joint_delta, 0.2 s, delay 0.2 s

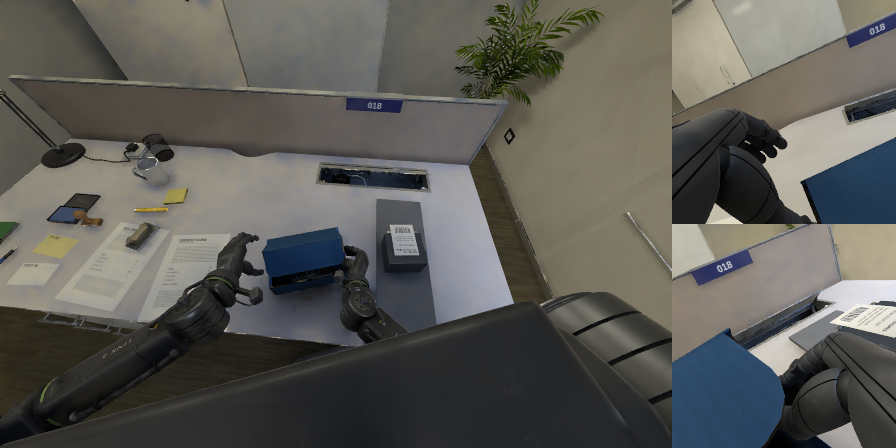R joints -22 11 -32 112 -66 -51 146, 410 -109 858, 80 38 -47, 43 -90 1, 1, tips 13 31 104, 18 46 106, 4 44 105, -10 49 102, -23 40 92. L joints 12 55 -56 140 -17 -62 89, 399 116 959, 37 -33 -87, -92 -5 -38, 70, tips 12 2 104, 18 -80 106, 3 -80 105, -10 -81 102, -23 -81 89. Torso joints 800. Base. Camera 120 -16 1458, 54 -13 -83, -23 -97 0

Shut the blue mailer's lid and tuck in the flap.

R501501499499505503498499t501507498i499492497m500496498r500500500l500500500 L632384416464612418262499t500500500i500500500m500500500r500500500l500501500 B500500500
